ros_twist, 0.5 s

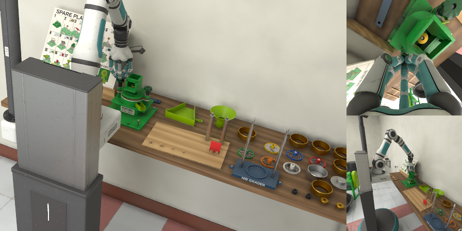R 541 75 170, 0 -5 -100, -96 29 -2, 14, tips 0 -15 146, 15 -5 147, 9 12 147, -9 12 147, -14 -5 147. Base. Camera -1106 -655 1119, 82 22 -53, 34 -93 13

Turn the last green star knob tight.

twist: {linear: {x: -0.003, y: 0.000, z: -0.029}, angular: {x: 0.00, y: 0.02, z: 0.22}}
gripper: {position: 0.015}
thumb: {thumb_x: 0.000, thumb_y: 0.000, thumb_z: 0.000}
index: {index_x: 0.000, index_y: 0.000, index_z: 0.000}
middle: {middle_x: 0.000, middle_y: 0.000, middle_z: 0.000}
ring: {ring_x: 0.000, ring_y: 0.000, ring_z: 0.000}
little: {little_x: 0.000, little_y: 0.000, little_z: 0.000}
cmd_vel: {linear: {x: 0.000, y: 0.000}, angular: {z: 0.000}}
